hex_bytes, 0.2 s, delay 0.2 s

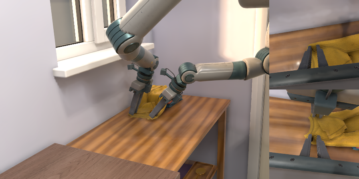R 62 484 1298, -55 78 30, 49 1 87, 18. L -32 486 1353, -32 93 16, 49 2 87, 17. Base. Camera 1285, -1 27 96, 100 5 0

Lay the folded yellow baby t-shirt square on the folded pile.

8048188028097F7809E7F80E8127F97F68067FCE97800800800
